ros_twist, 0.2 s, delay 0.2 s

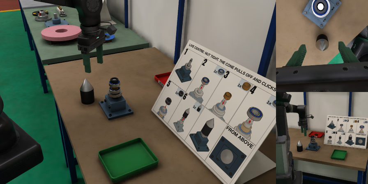R 419 -148 174, 0 -1 -100, -94 -34 0, 76. Base. Camera -135 -875 595, 63 58 -51, 68 -74 0

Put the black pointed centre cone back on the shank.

twist: {linear: {x: -0.025, y: 0.079, z: -0.084}, angular: {x: -0.01, y: 0.00, z: 1.45}}
gripper: {position: 0.076}
cmd_vel: {linear: {x: 0.000, y: 0.000}, angular: {z: 0.00}}
